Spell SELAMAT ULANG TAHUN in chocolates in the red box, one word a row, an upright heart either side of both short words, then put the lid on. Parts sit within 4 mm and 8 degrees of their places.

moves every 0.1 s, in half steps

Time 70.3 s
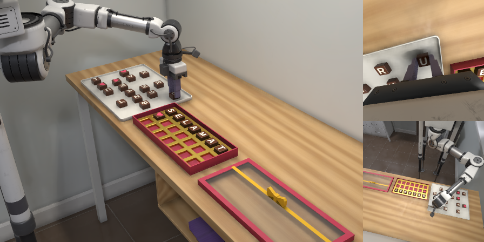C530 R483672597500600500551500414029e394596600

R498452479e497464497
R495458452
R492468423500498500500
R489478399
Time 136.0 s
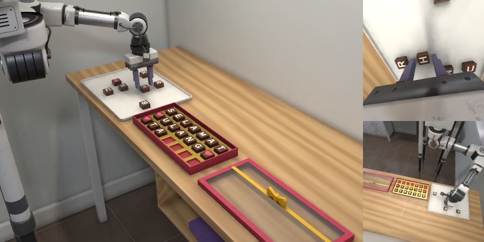C530 R454671613500600500415500448042e368594597

R500518500
R500508500
hold
hold
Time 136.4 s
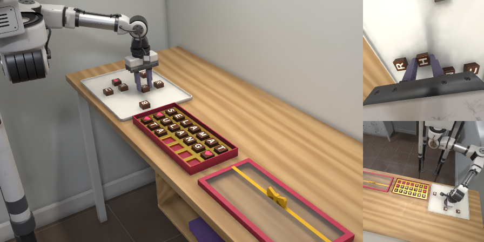C530 R454673613500600500415500448030e368596597

hold
hold
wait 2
R500480500e506482500
R501460496
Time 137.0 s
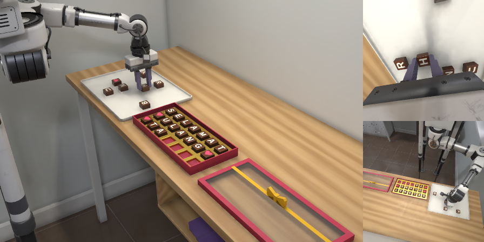C530 R454670613500600500415500448029e368595597

R507452477
R514458451
R523468418e513476501
R530478395e526480504
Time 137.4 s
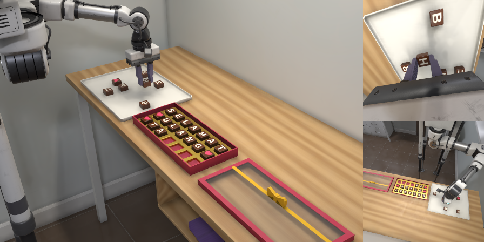C530 R458663601500600500415500448029e368589597

R535488378e537482507
R536496371e549488509
R536500368e561492510
R534500369e571498511
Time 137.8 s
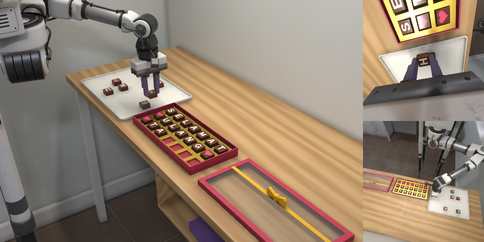C530 R465662575500600501415501448029e378586598

R536500371e584498508
R537500369497500500500e595502505
R536502368e605504500
R534504369e614504493
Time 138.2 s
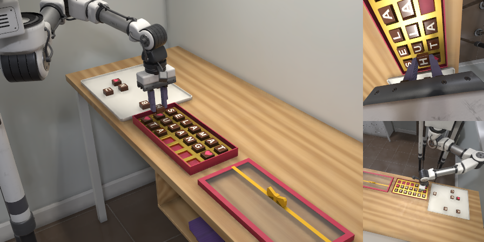C530 R472662549500600500415500448029e396586599

R533508374e617506487
R532510384e618510477
R526512405e597508477
R519512431
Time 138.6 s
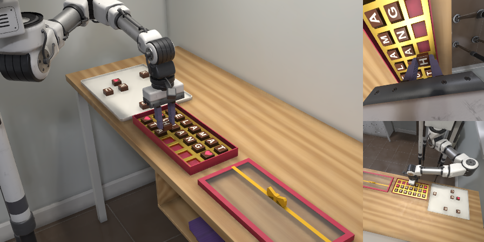C530 R478664527500600501415500448029e419587595

R509508463
hold
hold
hold
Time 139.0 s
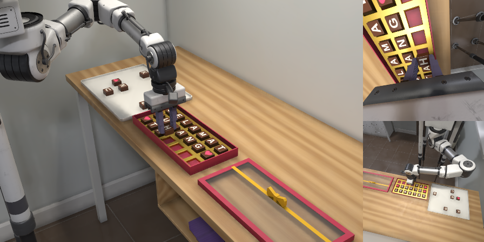C530 R479665524500600500415500448029e424588594

hold
R501512499
R503524500
R503530500
R503526500
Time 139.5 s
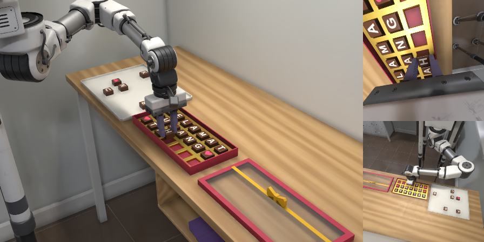C530 R479668524500600500415500448029e425591594

R500520500
R500516500
R499512501
R500508500500500500506
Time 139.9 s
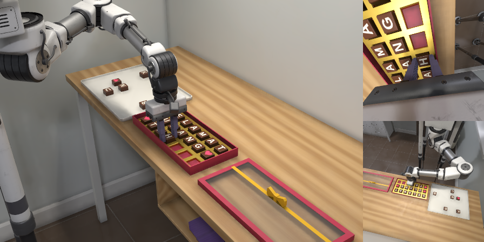C530 R479672524500600500415500448029e426593594

R500504500
hold
hold
hold
